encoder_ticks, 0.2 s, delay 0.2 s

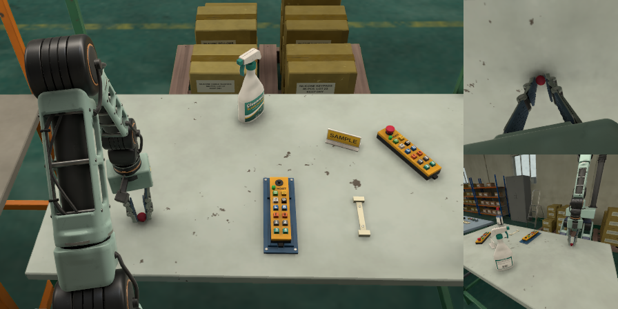R joints -10 39 -4 118 5 24 -12, 449 50 29, 0 -1 -100, -25 97 -1, 23. Torso joints 321. Base. Camera -329 -241 1085, 68 5 -73, 4 -100 -3
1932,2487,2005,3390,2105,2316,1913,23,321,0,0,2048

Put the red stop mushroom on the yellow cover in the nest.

1930,2471,2003,3393,2104,2328,1915,20,321,0,0,2048
